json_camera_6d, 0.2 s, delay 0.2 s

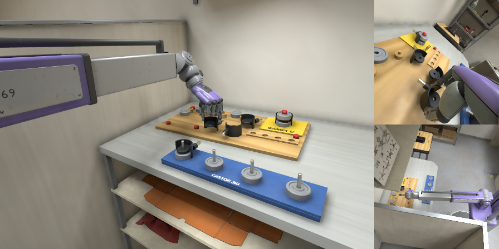R 93 -19 816, 6 92 39, 80 19 -57, 28, tips 15 11 123, 15 76 123, 7 31 74, -8 28 67, -16 31 58. Base. Camera 365, -7 -92 -39
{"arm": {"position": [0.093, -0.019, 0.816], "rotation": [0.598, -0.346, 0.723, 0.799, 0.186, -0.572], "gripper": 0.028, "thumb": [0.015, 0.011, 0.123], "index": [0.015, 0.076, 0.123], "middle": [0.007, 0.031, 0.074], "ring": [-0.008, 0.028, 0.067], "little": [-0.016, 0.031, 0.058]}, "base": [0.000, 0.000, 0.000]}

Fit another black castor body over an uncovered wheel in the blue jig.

{"arm": {"position": [0.086, -0.054, 0.753], "rotation": [0.591, -0.347, 0.728, 0.804, 0.182, -0.566], "gripper": 0.013, "thumb": [0.016, 0.036, 0.117], "index": [0.018, 0.048, 0.117], "middle": [0.007, 0.032, 0.070], "ring": [-0.008, 0.028, 0.064], "little": [-0.016, 0.031, 0.058]}, "base": [0.000, 0.000, 0.000]}
